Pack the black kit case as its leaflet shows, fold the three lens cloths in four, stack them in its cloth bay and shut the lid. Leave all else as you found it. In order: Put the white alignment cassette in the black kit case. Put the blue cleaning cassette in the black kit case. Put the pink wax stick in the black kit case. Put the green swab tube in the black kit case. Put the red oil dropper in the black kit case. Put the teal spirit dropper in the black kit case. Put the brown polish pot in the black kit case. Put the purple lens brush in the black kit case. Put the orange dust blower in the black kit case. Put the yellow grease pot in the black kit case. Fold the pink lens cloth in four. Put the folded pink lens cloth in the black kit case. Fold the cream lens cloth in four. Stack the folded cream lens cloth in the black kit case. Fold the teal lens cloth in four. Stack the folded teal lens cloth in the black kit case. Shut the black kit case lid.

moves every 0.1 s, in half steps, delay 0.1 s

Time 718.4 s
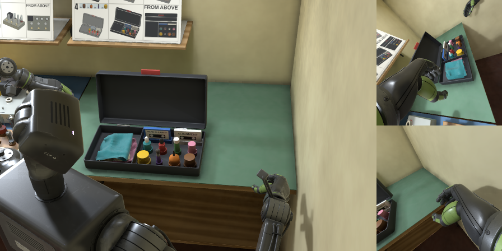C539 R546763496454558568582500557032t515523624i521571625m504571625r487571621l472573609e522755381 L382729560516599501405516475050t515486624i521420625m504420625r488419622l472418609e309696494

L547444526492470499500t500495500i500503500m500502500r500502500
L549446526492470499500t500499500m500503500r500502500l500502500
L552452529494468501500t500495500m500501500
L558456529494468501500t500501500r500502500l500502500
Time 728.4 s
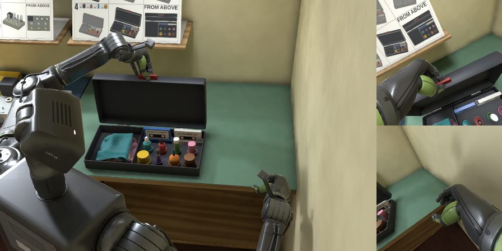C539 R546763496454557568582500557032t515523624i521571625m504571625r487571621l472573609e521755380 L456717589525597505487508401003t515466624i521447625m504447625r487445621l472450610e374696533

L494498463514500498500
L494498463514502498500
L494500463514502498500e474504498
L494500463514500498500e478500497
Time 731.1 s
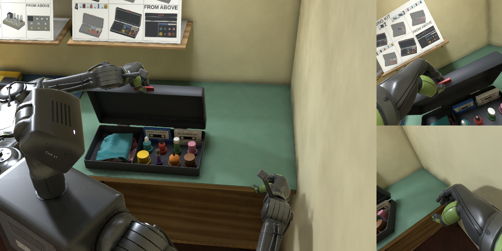C539 R546763496454557568582500557032t515523624i521571625m504571625r487571621l472573609e521755381 L454718573529591529488534407003t515466624i521448625m504447625r487445621l472450609e361699531

L499502484506500501500m500503499l501501500
L496504475510500500500t501493498
L495506469514500498500t502492498
L496510463517500497500i500506498m501503499l500501500
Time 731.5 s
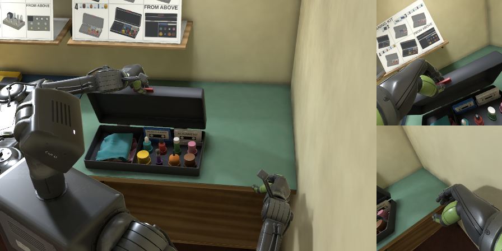C539 R546763496454557568582500557032t515523624i521571625m504571625r487571621l472573609e521755381 L453718570529590534488539409003t515465624i521447625m504447625r487445621l472450609e360700531

L494512461517500497500t501494498i500505498
L494512459516500499500t501493498
L496514461518500499500t501492498
L496516463519500497500t501493498i499504499m500502499e500508500
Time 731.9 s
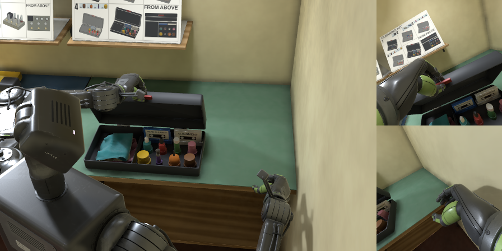C539 R546763496454557568582500557032t515523624i521571625m504571625r487571621l472573609e521755381 L452721563531584545489550414003t515466624i521448625m504448625r487445621l472451609e359703531

L494518461519500497500t502492498e500514500
L494518463516500499500t502491497i499505498e508516499
L495520465516500499500t501492498i500505498
L495522465518500499500t501493498i500504499
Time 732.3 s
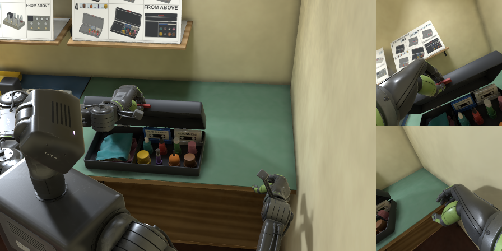C539 R546763496454557568582500557032t515523624i521571625m504571625r487571621l472573609e522755381 L451725556532576556490561422003t515466624i521448625m504447625r487445621l472451609e359706530

L495522465519500497500i500504499
L495524467517500497500t501491497i499505498
L495524469516500499500t502490497
L495526469518500499500m500503499
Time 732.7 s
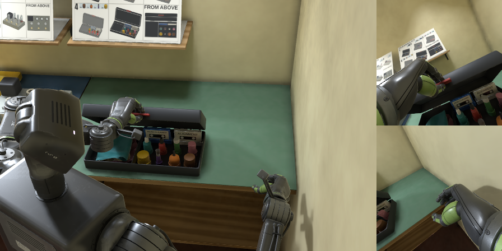C539 R546763496454557568582500557032t515523624i521571625m504571625r487571621l472573609e521755381 L450729549533568566491572431003t515466624i521448626m504447625r487445621l472451609e361712530

L496526471519500497500t501493498i500504499m500502499
L496528471519500497500
L496530471517500497500t501492498
L496530473516500499500t502491498i500505498e512540490
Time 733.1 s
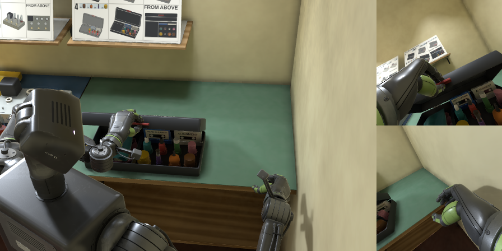C539 R546763496454557568582500557032t515523624i521571625m504571625r487571621l472573609e521755381 L450735543535557574492581441003t515466624i521448626m504447625r487445621l472451609e365718529

L496530475518500499500t502490497m500503499e506548485
L496532475519500497500e503552482
L498532477519500497500t501493498i499503499m500502499e501552480
L497532479518500499500t501492498e498550477
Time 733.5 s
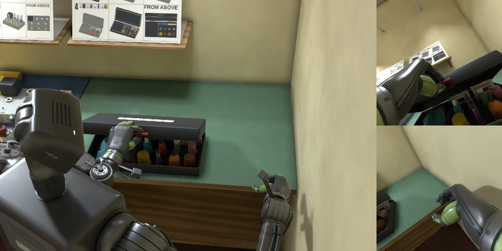C539 R546763496454557568582500557032t515523624i521571625m504571625r487571621l472573609e521755381 L449742538535546581494588453003t515466624i521448625m504448625r487445621l472451609e366728526

L497534479516500499500t502491498i499504499e496548475
L497536481517500497500t502493498e496548473
L497536483519500497500e495546471
L497536483519500497500t502492497i500504498e495544471
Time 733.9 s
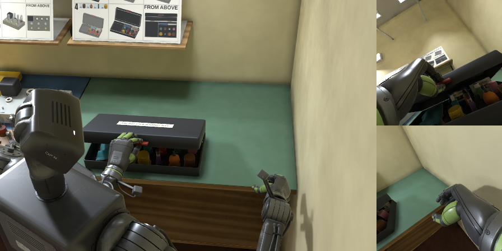C539 R546763496454557568582500557032t515523624i521571625m504571625r487571621l472573609e522755381 L448749534536535587495593464003t515466625i521448626m504447625r487445621l472451609e366739521

L498534486517500497500t501492498i500503499e496538473
L498530488514500498500e498532477
L497524491512500498500i500503499e497524481
L499516494508500499500t502492498e497518483
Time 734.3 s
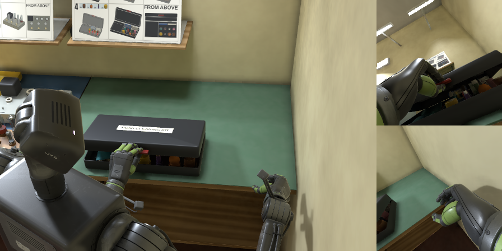C539 R546763496454557568582500557032t515523624i521571625m504571625r487571621l472573609e522755381 L448756531536523590497597477003t515466624i521448626m504448625r487445621l472451609e365747515

L499508496504500499500e496512489
hold
Lt502490497i500504498
Lt502492498i500503499
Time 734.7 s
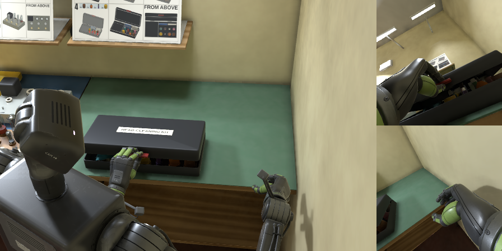C539 R546763496454557568582500557032t515523624i521571625m504571625r487571621l472573609e522755381 L448759531537519591498598481003t515466625i521448626m504448625r487445621l472451609e364750513

Lt502491497
L498498498t502489497i499504499
L498500498i499505498m500503499e497504493
L498502498502500500500e494510489
L498506498504500501500t502493498i500503499m500502499e494512487
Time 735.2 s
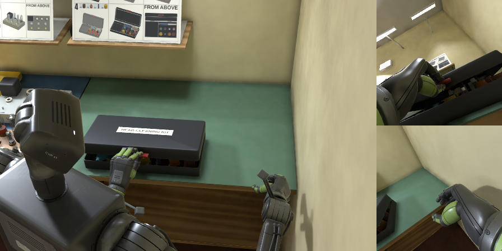C539 R546763496454557568582500557032t515523624i521571625m504571625r487571621l472573609e522755381 L448759531537519591498598481003t515466624i521448626m504448625r487445621l472451609e364750512

L499510496506500499500e496514487
L499510496506500499500e498512488
L499512496504502499500t501492498e498512489
L498510498504502499500e496512489
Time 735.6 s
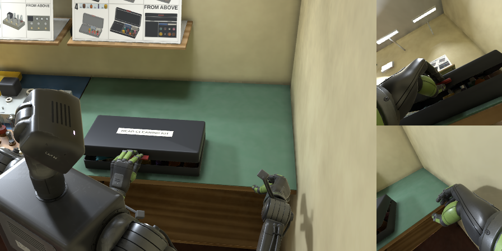C539 R546763496454557568582500557032t515523624i521571625m504571625r487571621l472573609e521755381 L448761530537515592498599485003t515466625i521448626m504448625r487445621l472451609e363753509

L498510498506500499500e498514486
L498510498506500499500e498512486
L498510498504500499500e498512486
L498510498504500499500e498512486
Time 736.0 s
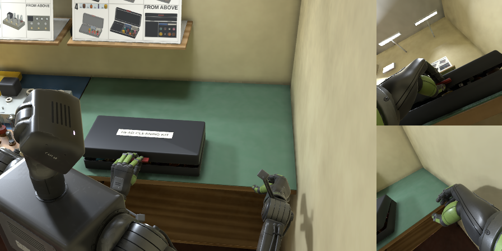C539 R546763496454557568582500557032t515523624i521571625m504571625r487571621l472573609e522755381 L448764530537511592498599489003t515466625i521448626m504448625r487445621l472451609e362756507

L498510498506500499500e498512486
L498510498e498512488
L498508498504500501500e498510488
L498510498t502492497i499506497m501504498e498510486
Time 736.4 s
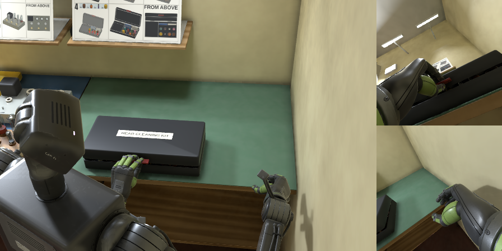C539 R546763496454557568582500557032t515523624i521571625m504571625r487571621l472573609e522755381 L448765529537507593499600493003t515465624i521447626m504446625r487445621l472451609e362758504

R498498500 L498498500498500500500t502492497i499508497e501498504
hold
L498498500t501493498m500505498
L498498500500500500500t501492498l501500500
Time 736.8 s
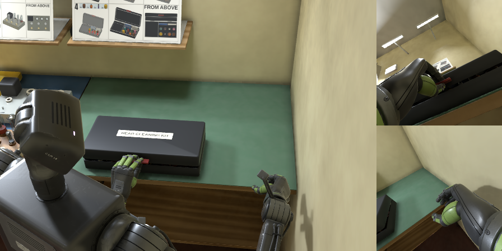C539 R546763496454557568582500557032t515523624i521571625m504571625r487571621l472573609e522756381 L448765530537507593499600493003t515465624i521447626m504446625r487445621l472451609e362758504

hold
L498500500
Lt501486495i499509496m500506497
L498502500t503477491i499514494m500508496r500502499
L498504500t503474488i499516492m501509495
Lt503474489i499517493m501510495
L498504498i497517492
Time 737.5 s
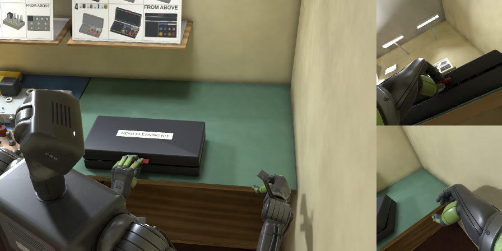C539 R546763496454557568582500557032t515523624i521571625m504571625r487571621l472573609e522756381 L448765530537506593499600493001t516464624i524448626m505447625r487446621l472451609e362758504

L500506498i494517492
L500506498i494518492
L500508498
hold
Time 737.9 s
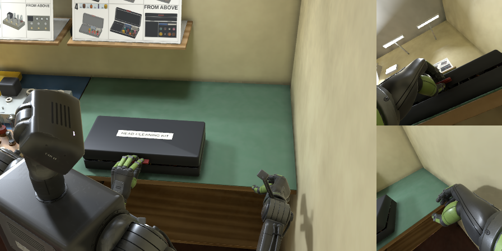C539 R546763496454557568582500557032t515523624i521571625m504571625r487571621l472573609e522756381 L448766530537506593500600494001t516463624i523447626m504447625r487446621l472451609e362759503

L498508500
L498510500
hold
L498510500i497520491m500512494r501503499
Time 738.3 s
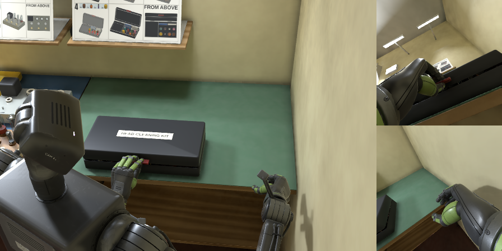C539 R546763496454557568582500557032t515523624i521571625m504571625r487571621l472573609e522756381 L448766529537506593500600494001t515463624i522447626m504446625r487445621l472451610e362759503

L498512500
hold
L498514500l502501499
hold
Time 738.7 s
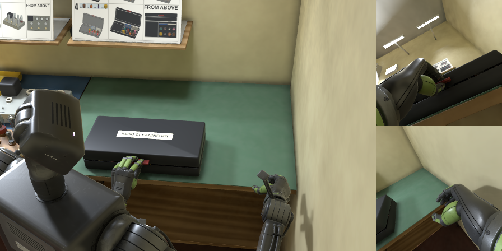C539 R546763496454557568582500557032t515523624i521571625m504571625r487571621l472573609e522756381 L448767529537505593500600494001t515463624i522447626m502446625r488445621l472451610e362759503

L498512500
L498512502m503513493e494508487
L498512502e493512483
L498512502e494510485
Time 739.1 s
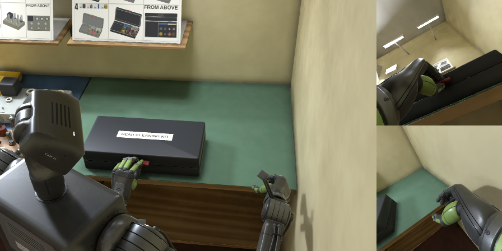C539 R546763496454557568582500557032t515523624i521571625m504571625r487571621l472573609e522756381 L448767529537506593500600494001t515463624i522447626m503446625r488445621l472451609e362760502

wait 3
L498508500
hold
L498506500
L498504500
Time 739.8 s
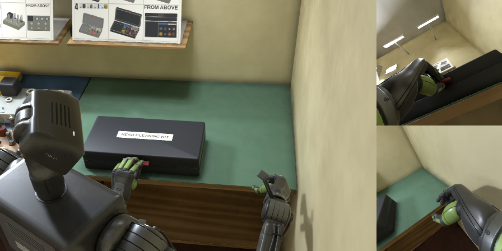C539 R546763496454557568582500557032t515523624i521571625m504571625r487571621l472573609e522755381 L448768529537506593500600494001t515463624i522447626m505446625r488445621l472451609e361761500

Lt502482493i498515493m500509495r500502499
L498504500t501493498i499505498m500503499r500501500l501500500
L498502500t500501500i500499500m500499500r500499500l500499500
Lt500502500i501497500m501497500r500497500l500498500
Ll500498500
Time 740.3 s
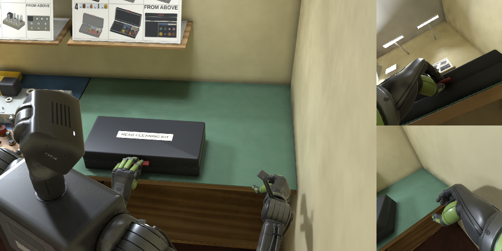C539 R546763496454557568582500557032t515523624i521571625m504571625r487571621l472573609e522756381 L448768529537506593499600494003t515464624i521446626m504445625r487445621l472451609e361761500

L498502502500500500500m500499500l501498500
Lt500502500i500497500m500497500r500497500l500496500
Lt500501500m500497500r500497500
L498498500m500497500r500498500l500497500
